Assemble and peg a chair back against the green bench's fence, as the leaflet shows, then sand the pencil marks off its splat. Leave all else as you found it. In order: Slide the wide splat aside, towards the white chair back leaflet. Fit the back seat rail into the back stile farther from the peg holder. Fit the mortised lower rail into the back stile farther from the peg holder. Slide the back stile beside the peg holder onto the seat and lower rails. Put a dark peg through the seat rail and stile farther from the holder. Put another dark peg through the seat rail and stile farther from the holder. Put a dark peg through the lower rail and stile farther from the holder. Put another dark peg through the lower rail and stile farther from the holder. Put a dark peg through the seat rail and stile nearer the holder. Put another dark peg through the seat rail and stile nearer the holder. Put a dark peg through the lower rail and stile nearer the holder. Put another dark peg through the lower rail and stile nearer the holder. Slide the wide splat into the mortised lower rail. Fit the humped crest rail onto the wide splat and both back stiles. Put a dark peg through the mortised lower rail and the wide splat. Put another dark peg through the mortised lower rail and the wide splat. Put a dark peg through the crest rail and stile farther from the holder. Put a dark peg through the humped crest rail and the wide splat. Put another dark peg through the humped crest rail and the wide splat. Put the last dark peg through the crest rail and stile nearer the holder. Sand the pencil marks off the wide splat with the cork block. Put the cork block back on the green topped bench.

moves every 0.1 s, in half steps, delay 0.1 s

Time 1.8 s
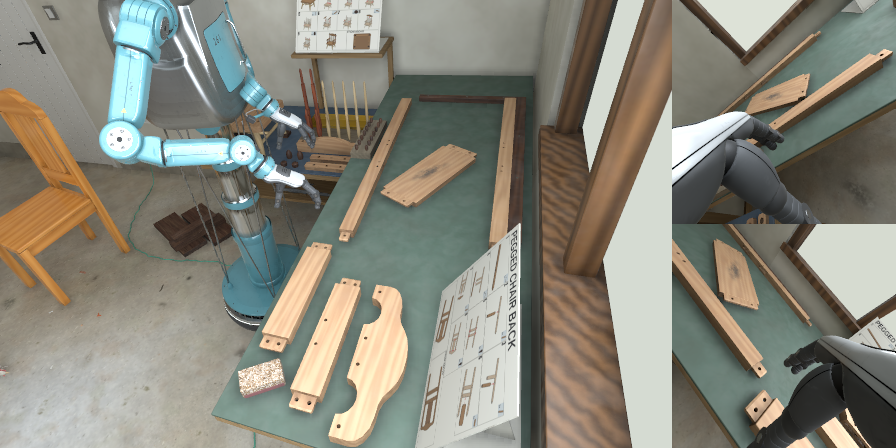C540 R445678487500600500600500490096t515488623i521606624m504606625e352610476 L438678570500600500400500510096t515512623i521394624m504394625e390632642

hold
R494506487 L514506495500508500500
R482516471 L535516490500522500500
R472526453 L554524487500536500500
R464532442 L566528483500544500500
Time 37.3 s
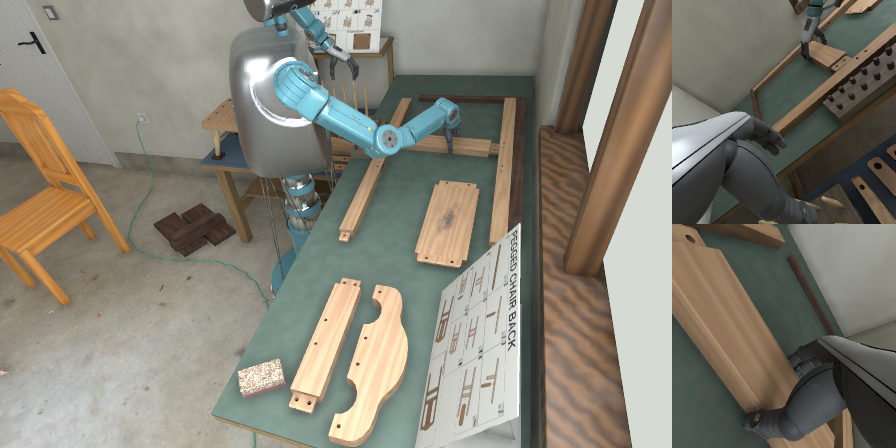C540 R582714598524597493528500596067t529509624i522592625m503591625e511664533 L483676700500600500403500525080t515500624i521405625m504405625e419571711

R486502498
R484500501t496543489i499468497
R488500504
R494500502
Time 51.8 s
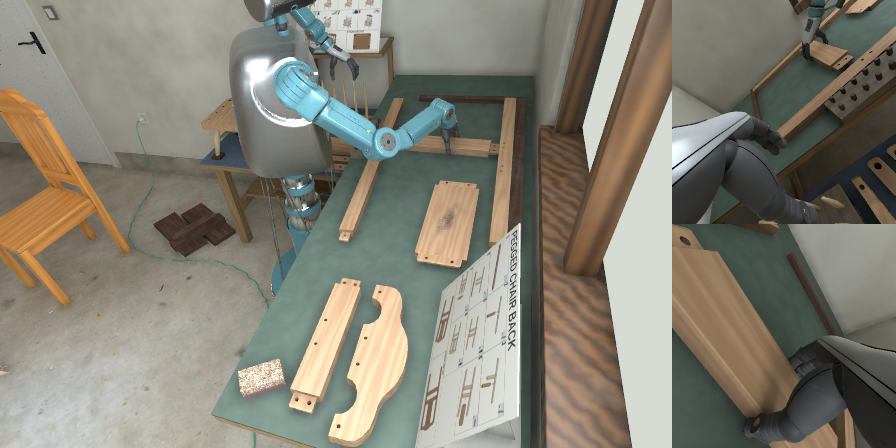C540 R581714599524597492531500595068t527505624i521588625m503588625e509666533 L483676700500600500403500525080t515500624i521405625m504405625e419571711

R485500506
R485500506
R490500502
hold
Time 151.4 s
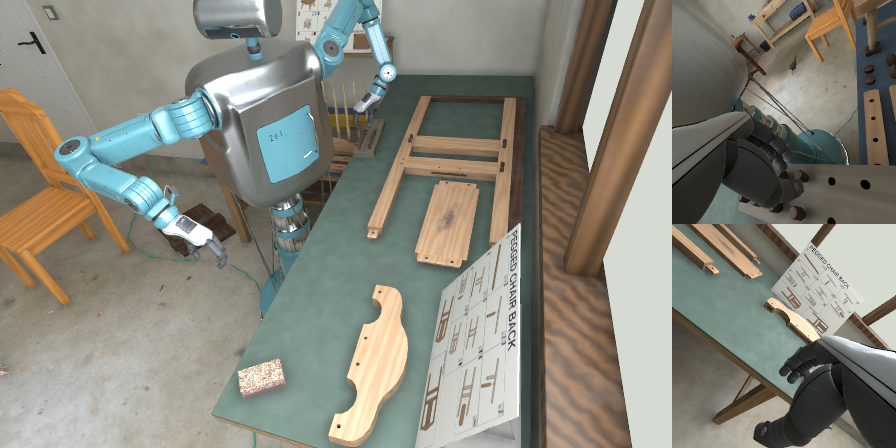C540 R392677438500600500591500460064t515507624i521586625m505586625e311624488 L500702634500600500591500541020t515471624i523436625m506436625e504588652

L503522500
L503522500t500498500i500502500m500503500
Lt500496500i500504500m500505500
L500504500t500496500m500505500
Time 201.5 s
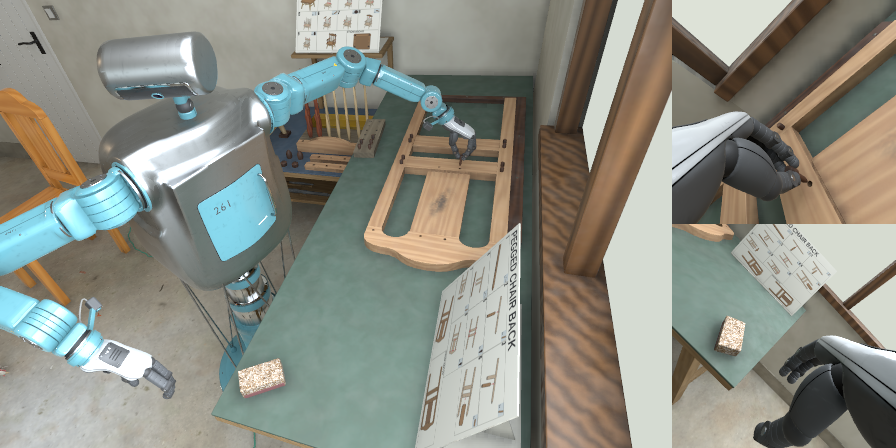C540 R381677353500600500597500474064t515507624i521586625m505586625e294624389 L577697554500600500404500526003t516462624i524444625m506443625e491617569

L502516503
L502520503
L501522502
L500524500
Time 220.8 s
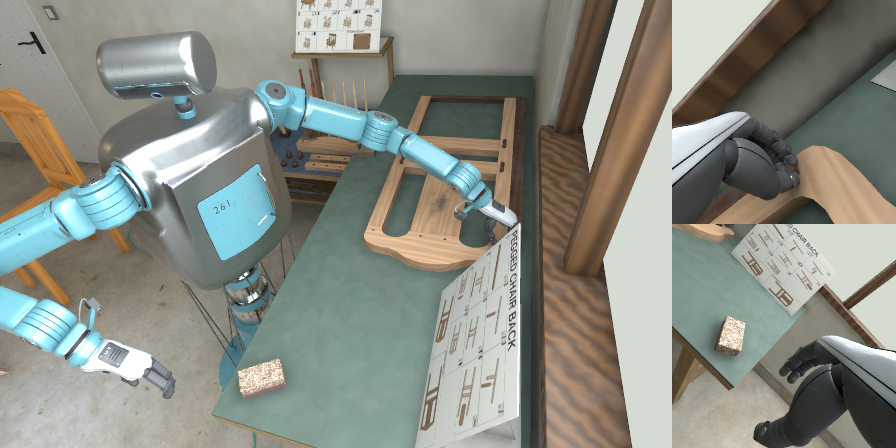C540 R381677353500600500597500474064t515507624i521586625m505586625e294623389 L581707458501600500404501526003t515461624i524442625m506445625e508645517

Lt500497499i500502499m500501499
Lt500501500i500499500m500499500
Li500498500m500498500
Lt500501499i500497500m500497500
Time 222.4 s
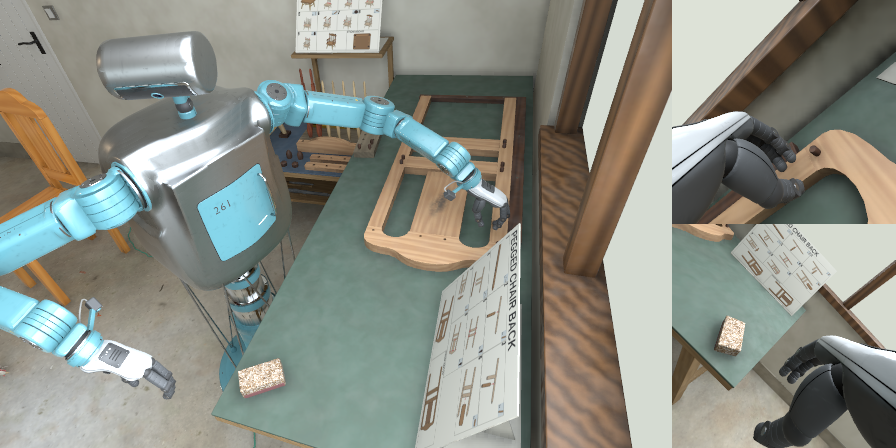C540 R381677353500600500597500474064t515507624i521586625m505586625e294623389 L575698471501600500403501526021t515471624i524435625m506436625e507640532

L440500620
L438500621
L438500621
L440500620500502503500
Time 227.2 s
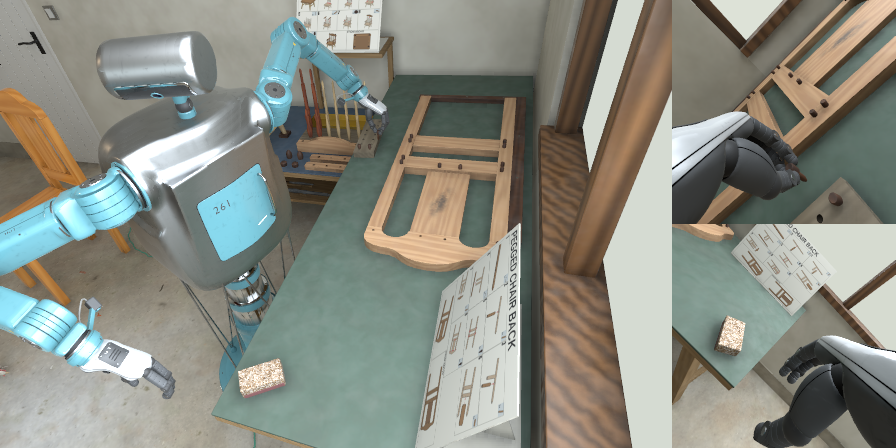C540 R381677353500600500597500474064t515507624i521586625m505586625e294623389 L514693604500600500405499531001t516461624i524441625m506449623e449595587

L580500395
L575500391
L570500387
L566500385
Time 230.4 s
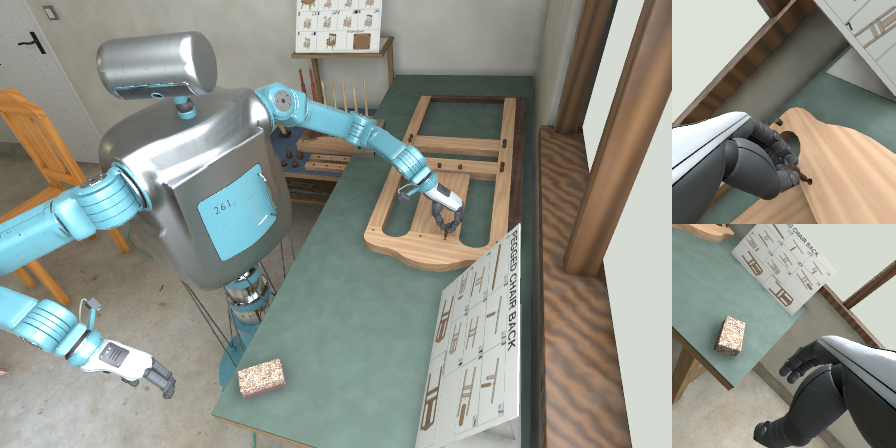C540 R381677353500600500597500474064t515507624i521586625m505586625e294623389 L548699470500600500405500530001t515460624i525441625m506448624e494656544

L498524501
L498528501
L499528498
L499526498
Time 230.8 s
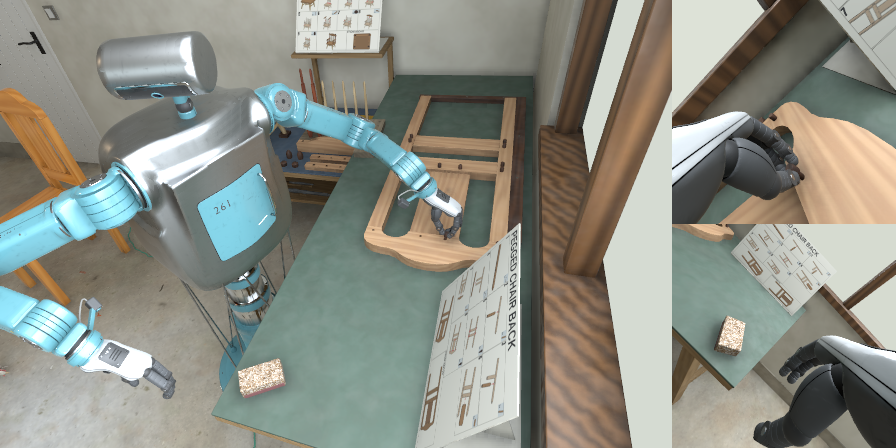C540 R381677353500600500597500474064t515507624i521586625m505586625e294623389 L548704470500600500405500530001t515461624i525441625m506448625e493658544

L500524500
hold
hold
L502506499
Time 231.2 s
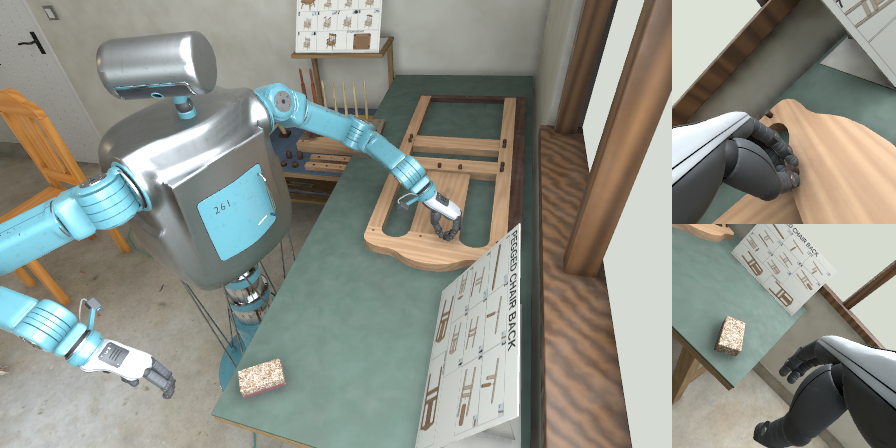C540 R381677353500600500597500474064t515507624i521586625m505586625e294623389 L548707470500600500405500530001t515462624i524443625m506449625e492659544

Lt502489496i498508497
Lt501496499i499503499
Lt500501500i500499500
Lt500501500i500498500m500498500
Lt500501500i500498500m500497500
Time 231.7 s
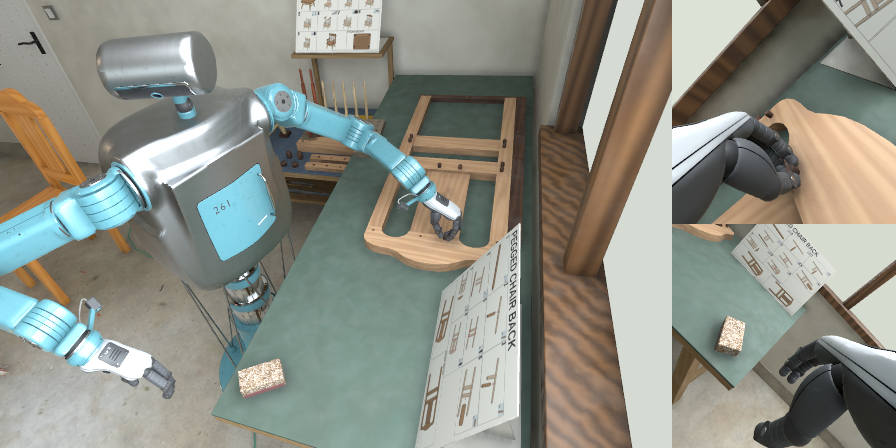C540 R381677353500600500597500474064t515507624i521586625m505586625e294623389 L548707470500600500405500530003t515463624i524442625m506449625e492659544

Lt500501500i500498500m500496501
Lt500505500i500495500m500490501
Lt500508500i500494500m500485501
Lt501508500i500496500m500485500
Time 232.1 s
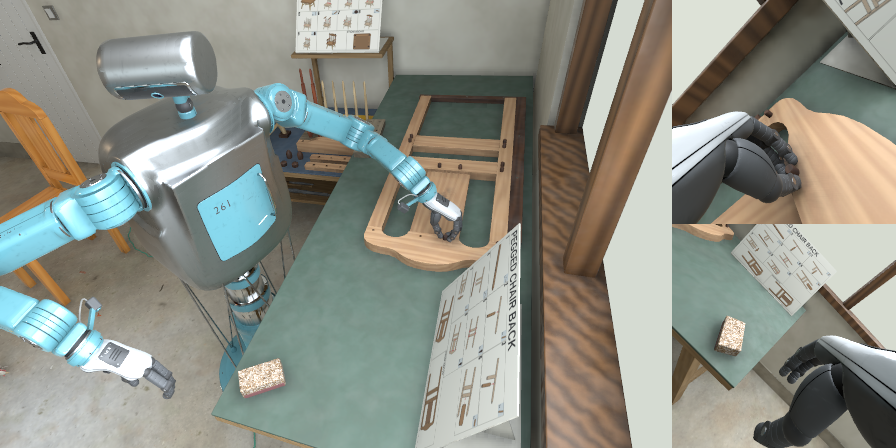C540 R381677353500600500597500474064t515507624i521586625m505586625e294623389 L548707470500600500405500530008t515466624i524439625m506445625e492659544

Lt501507500i500499500m500494500
L500496500t501505500m501500500
L500478500t500501500m500502500
L504460499t500495500i499501500m500499500
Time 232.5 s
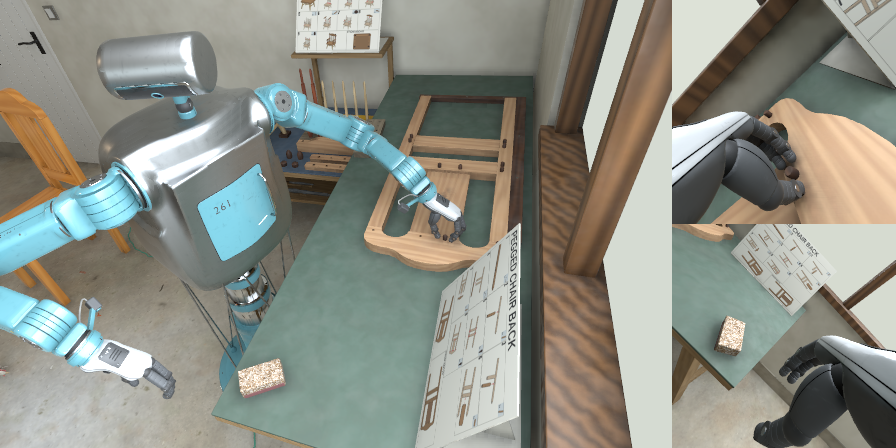C540 R381677353500600500597500474064t515507624i521586625m505586625e294623389 L548707470500600500405499530024t515474624i524436625m506434625e492659543

L515466497t500488498i499503499m500502499
L525486494t500499500i499500500m501500500
L523502494t500496499i500503500m500504500
L512510496t500504501i500498501m500501501
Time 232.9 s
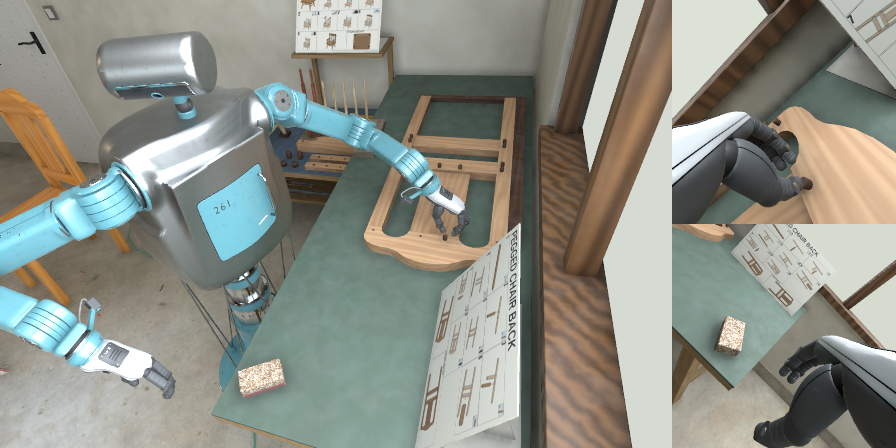C540 R381677353500600500597500474064t515507624i521586625m505586625e294623389 L551701469500600500405500530016t515467623i523437625m506435624e494657542

L504514499
L503516500
L500516500
L498516501
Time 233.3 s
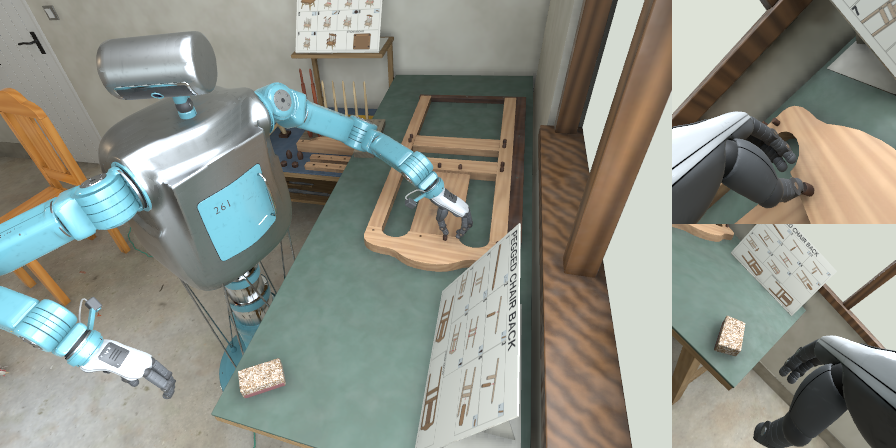C540 R381677353500600500597500474064t515507624i521586625m505586625e294623389 L552704469500600500405500530019t515470624i523436626m506436625e494658541

hold
hold
hold
L497488510
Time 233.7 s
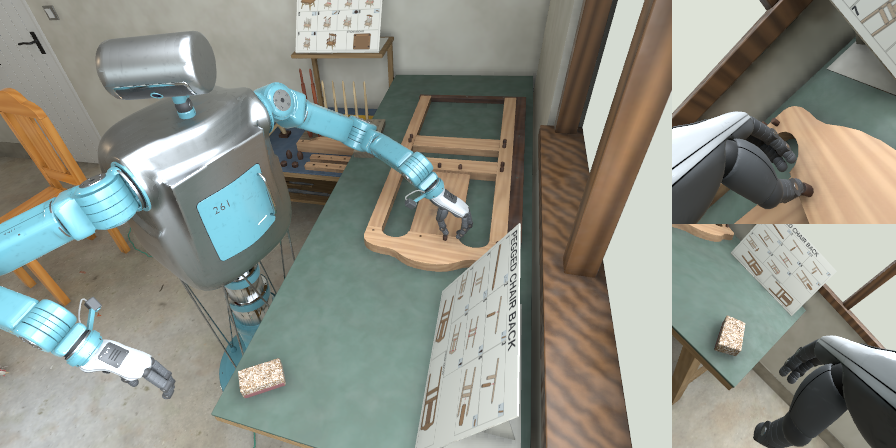C540 R381677353500600500597500474064t515507624i521586625m505586625e294623389 L552704469500600500405500530019t515470624i523436626m506436625e494658541

L490462524500504500500t501501501e504470534
L475460562499510498500e493444581
L460482596500514500500
L459496592500514500500
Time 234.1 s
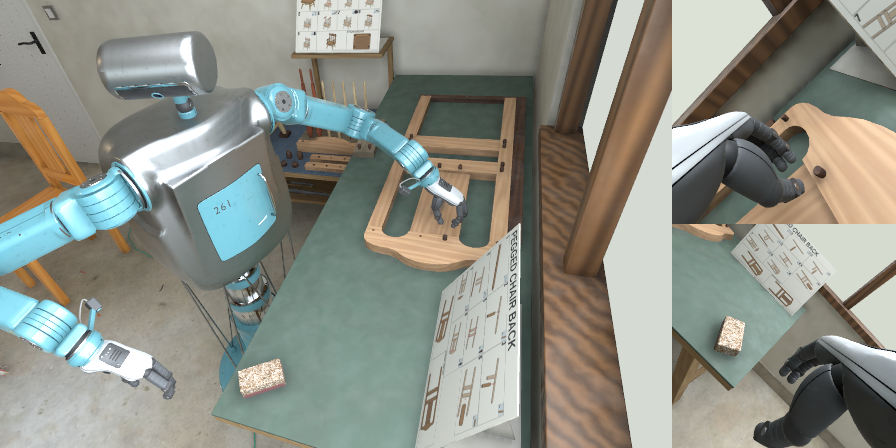C540 R381677353500600501597500474064t515507624i521586625m505586625e294623389 L549698478500600500406500535020t516471625i523436626m506436625e494653549

L469498571500510500500
L474500560500510500500
L475498559500510500500
L474498557500510500500e528322498
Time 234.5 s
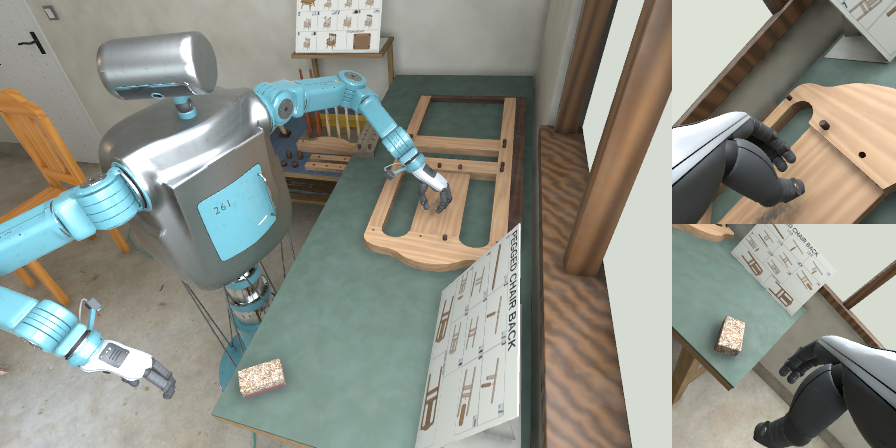C540 R381677353500600500597500474064t515507624i521586625m505586625e294623390 L542698494501600500409501542021t516471625i523436626m506436625e489633567

L473500556501510502500e526330477
L472500561500510503500
L472500568500508503500
L467498582501510502500
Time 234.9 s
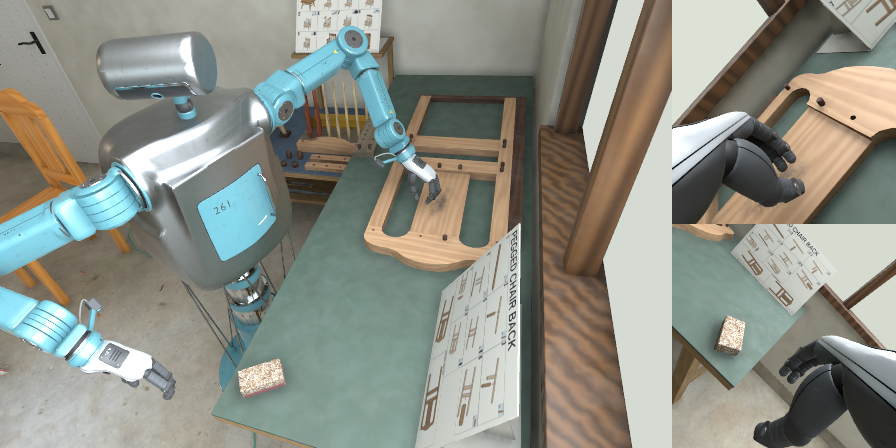C540 R381677353500600501597500474064t515507624i521586625m505586625e294623389 L537698506500600500413501549021t516471625i523436626m506436625e493602566

L459500599501514502500
L454502605500516500500
L452502606500516500500
L454502605501516502500
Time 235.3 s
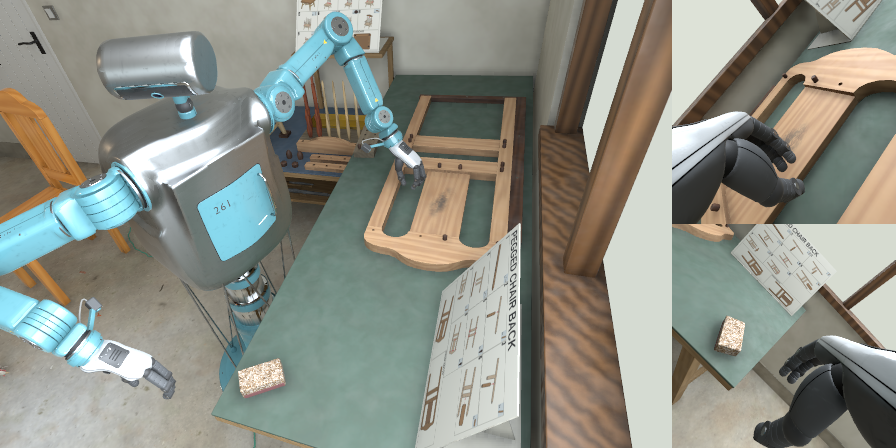C540 R381677353500600500597500474064t515507624i521586625m505586625e294623390 L528697526501600499418501558021t516471625i523436626m506436625e483592572

L454502608501516502500
L452504609503516500500
L450504613501516502500
L447502620501518502500
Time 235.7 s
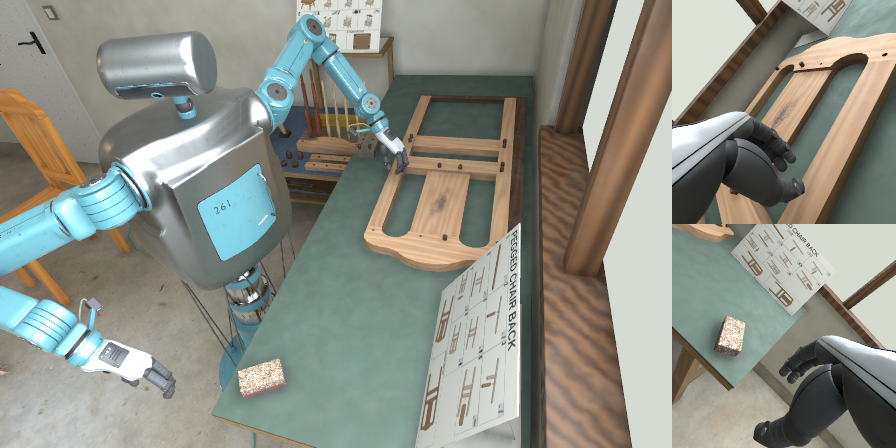C540 R381677353500600500597500474064t515507624i521586625m505586625e294623390 L519698549501600500426500567021t516471625i523436626m506436625e462595584

L445500624500518500500
L443500625500520500500e427536514
L446500625500520503500e445538509
L446502625501518502500
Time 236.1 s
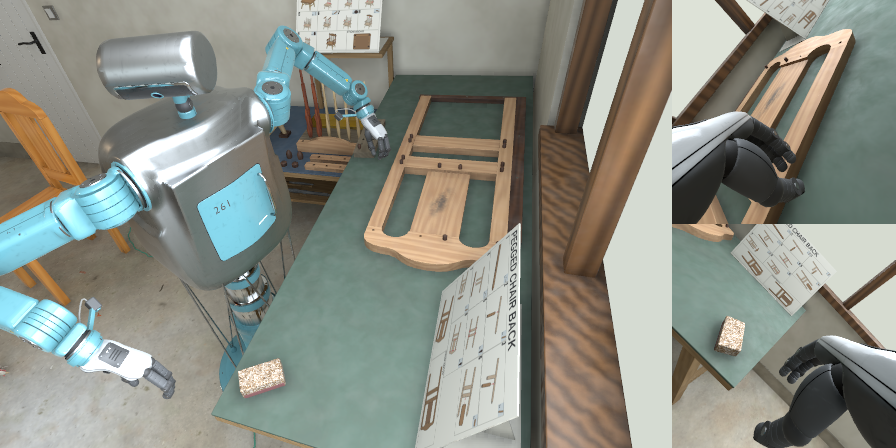C540 R381677353500600500597500474064t515507624i521586625m505586625e294623390 L507698576501600500436501577021t516471625i523436626m506436625e443602589

L448500624501518502500
L450500620500518500500
L461510598500516500500
L474526567501512502500e519554499
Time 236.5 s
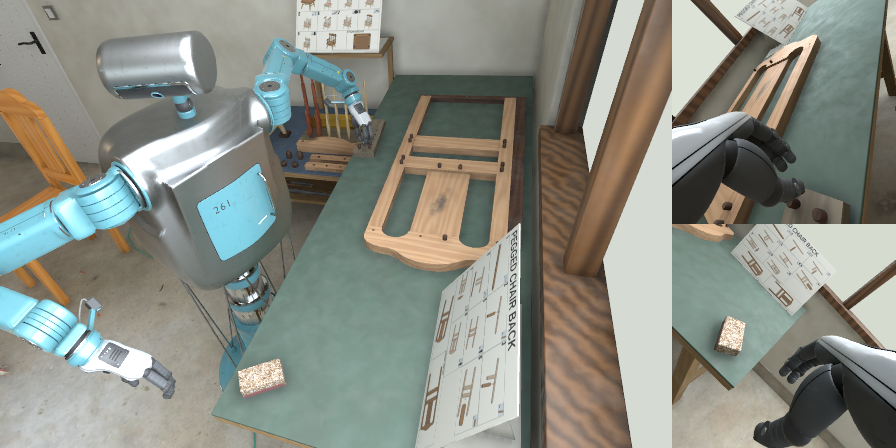C540 R381677353500600500597500474064t515507624i521586625m505586625e294623389 L496698602501600499447501585021t516471625i523436626m506436625e438610590

L486526536
L498514514
hold
hold
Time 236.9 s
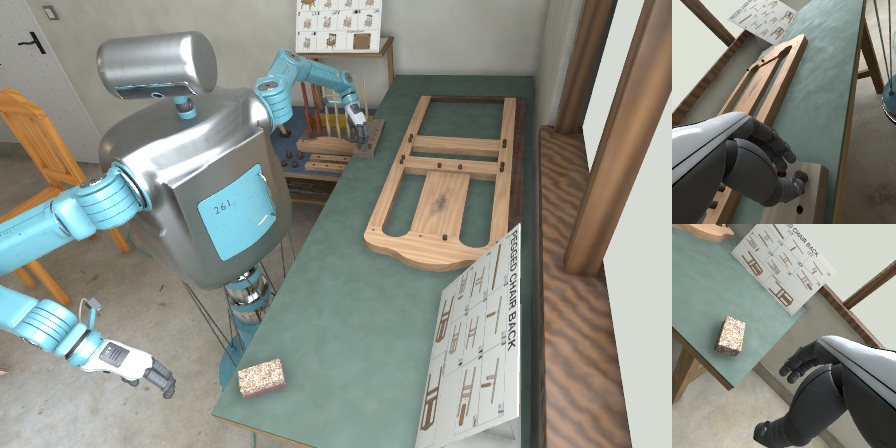C540 R381677353500600500597500474064t515507624i521586625m505586625e294623389 L493702608500600499450501587021t516471625i523436626m506436625e441619590

hold
hold
L500508500
L499518498
L499522498
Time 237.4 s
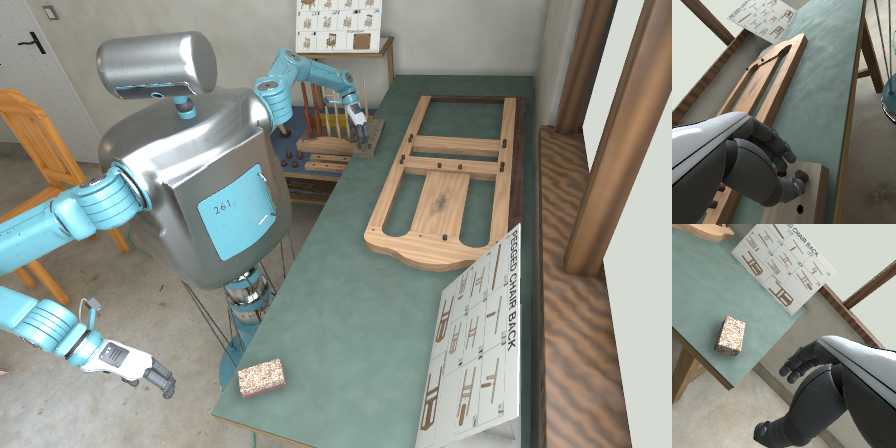C540 R381677353500600500597500474064t515507624i521586625m505586625e294623389 L493703608500600500450500587021t516471625i523436626m506436625e442619590

L499520498t500495500i500503500m500503500
L499514498t500493500i500506500m500505500
Lm500505500
Lt499493500i500506500m500505500
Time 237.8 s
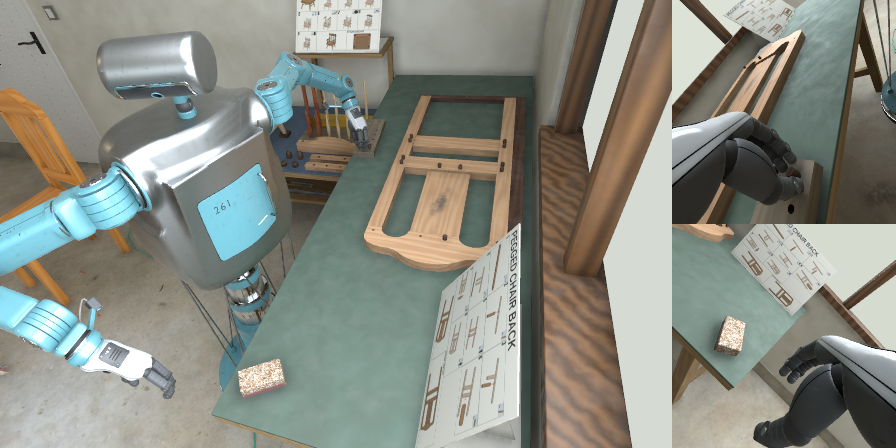C540 R381677353500600500597500474064t515507624i521586625m505586625e294623389 L493707608500600500450500587015t516468625i523438626m506438626e442622589

Lt499494500i500506500m500505500
Lt500499500i500506500m500506500
Lt501494498i500502499m500502499
Lt501487495i499504498m499504497
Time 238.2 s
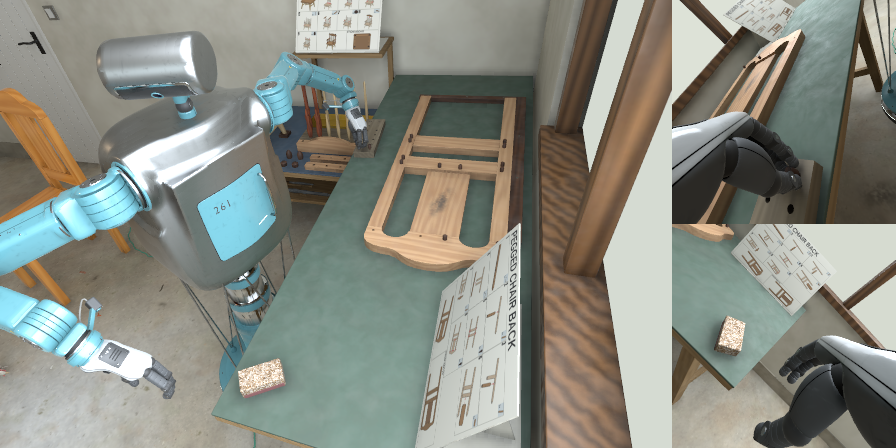C540 R381677353500600500597500474064t515507624i521586625m505586625e294623389 L493707608500600500450500587006t515464626i524444626m507443626e442621589

Lt502480493i499505497m499505496
Li498507497m499507496
Li498508497m500509496
Le510488500
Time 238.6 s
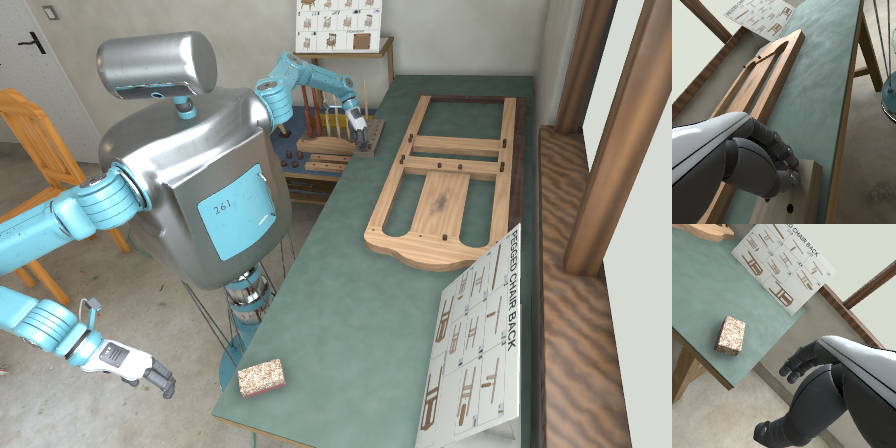C540 R381677353500600500597500474064t515507624i521586625m505586625e294623389 L493707608500600500450500587003t516461624i524443626m506442625e442622589

Lt501485494e522474500
Le530474501
Le533474499
Le535476498
